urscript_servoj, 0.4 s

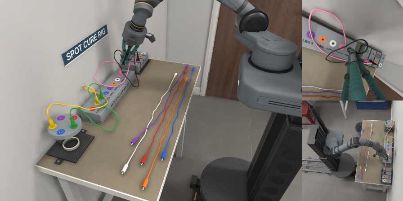R joints 56 -68 46 86 -32 32 -47, 687 -72 123, 41 -11 -91, 85 -32 42, 15. Torso joints 767. Base. Camera 234 837 632, 26 -75 -61, -95 -32 -1
servoj([0.9705, -1.1798, 0.7983, 1.5038, -0.5603, 0.5589, -0.8131])
rq_move(225)
set_torso([0.767])
set_base([0.000, 0.000, 0.0000])

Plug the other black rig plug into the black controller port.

servoj([1.0590, -1.2890, 0.8853, 1.4740, -0.6899, 0.4829, -0.6500])
rq_move(243)
set_torso([0.775])
set_base([0.000, 0.000, -0.0001])
